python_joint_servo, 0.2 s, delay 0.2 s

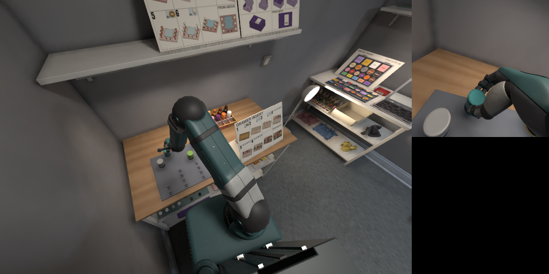R joints -24 49 112 -23 34, 571 267 84, 2 38 -92, 100 -4 0, 36, tips 15 20 125, 24 71 126, 6 71 126. Torso joints 713. Base. Head -16 51. Camera 13 153 859, 60 -17 -78, -27 -96 0
arm.servo_j([-0.427, 0.847, 1.955, -0.403, 0.602])
arm.gripper.move(0.036)
arm.move_thumb(0.015, 0.020, 0.125)
arm.move_index(0.024, 0.071, 0.126)
arm.move_middle(0.006, 0.071, 0.126)
torso.move(0.713)
base.move(0.000, 0.000, 0.000)
head.move(-0.278, 0.897)

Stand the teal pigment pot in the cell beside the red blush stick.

arm.servo_j([-0.322, 0.709, 2.003, -0.313, 0.605])
arm.gripper.move(0.021)
arm.move_thumb(0.016, 0.033, 0.122)
arm.move_index(0.023, 0.064, 0.125)
arm.move_middle(0.006, 0.064, 0.124)
